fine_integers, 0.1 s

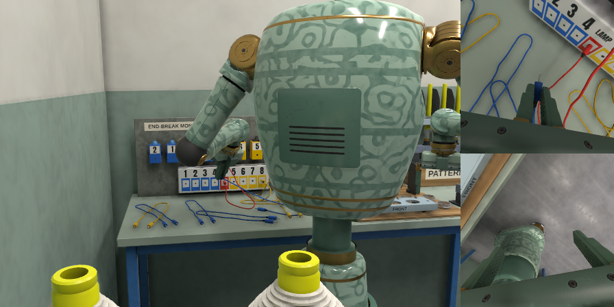R 362 -242 133, 0 0 -100, 0 -100 0, 110. L 320 494 126, 23 43 -87, 88 -47 0, 12. Base. Camera -1039 -239 470, 88 45 -17, 45 -89 -1
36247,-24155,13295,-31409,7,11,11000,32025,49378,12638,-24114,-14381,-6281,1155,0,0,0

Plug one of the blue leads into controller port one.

36251,-24161,13286,-31416,7,6,11000,31651,54911,12401,-25896,-11834,-6750,0,19,12,-7
